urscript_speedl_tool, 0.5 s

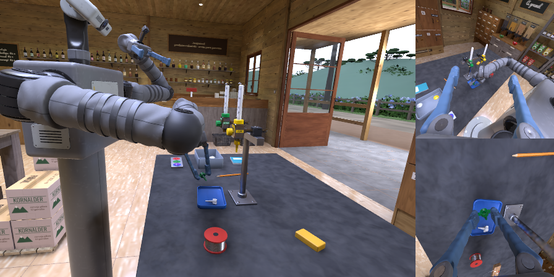R -7 323 796, 30 95 -3, 88 -26 39, 30. L -231 -119 992, 68 33 -65, -66 -12 -74, 124. Camera 400, 1 22 97, 100 -4 0

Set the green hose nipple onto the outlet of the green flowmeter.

speedl(in_tool([0.036, -0.007, -0.034, -0.24, 0.28, 0.59]), a=5) # right
rq_move(229) # right
speedl(in_tool([0.000, 0.000, 0.000, 0.00, 0.00, 0.00]), a=5) # left
rq_move(0) # left
